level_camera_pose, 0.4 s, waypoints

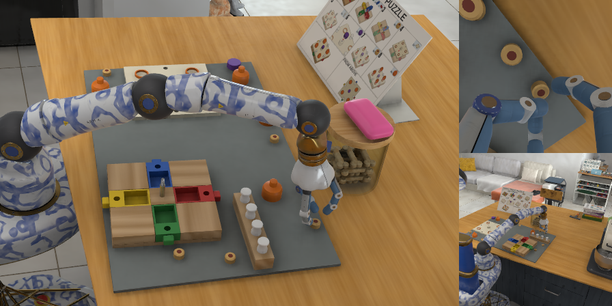R 284 1105 1142, 17 98 -3, 58 -13 -81, 26, tips 0 6 133, 25 14 147, -25 14 146. Base. Camera 1152, 6 64 77, 100 -9 0
R571776536517598497558487419026t500500500i500500500m500500500 B500500500

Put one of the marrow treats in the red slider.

R571776536517598497558487419034t500513489
